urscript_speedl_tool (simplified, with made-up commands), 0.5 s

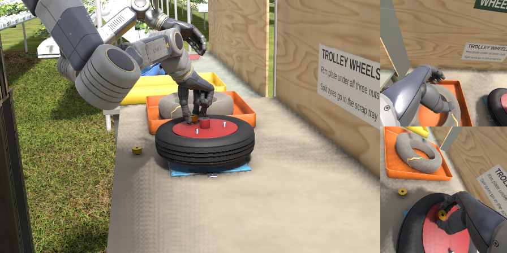R -4 349 1236, 0 100 0, 63 1 78, 19, tips 15 29 124, 25 64 126, 6 62 125, -10 41 57, -22 41 51. L -1 216 1574, 30 73 -61, -93 6 -37, 65, tips 15 -7 124, 21 -87 125, 4 -87 126, -13 -87 122, -28 -89 109. Base. Camera 457, -1 29 96, 100 3 0

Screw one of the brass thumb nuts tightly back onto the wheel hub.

right: speedl(in_tool([0.003, -0.002, 0.004, -0.01, 0.00, 1.90]), a=5)
right: rq_move(245)
right: set_thumb([-0.008, -0.022, 0.008])
right: set_index([0.003, 0.018, 0.006])
right: set_middle([0.000, 0.007, 0.004])
right: set_ring([0.001, 0.001, -0.002])
right: set_little([0.000, 0.000, 0.000])
left: speedl(in_tool([0.000, 0.000, 0.000, 0.00, 0.00, 0.00]), a=5)
left: rq_move(83)
left: set_thumb([0.000, 0.000, 0.000])
left: set_index([0.000, 0.000, 0.000])
left: set_middle([0.000, 0.000, 0.000])
left: set_ring([0.000, 0.000, 0.000])
left: set_little([0.000, 0.000, 0.000])
set_base([0.000, 0.000, 0.000])
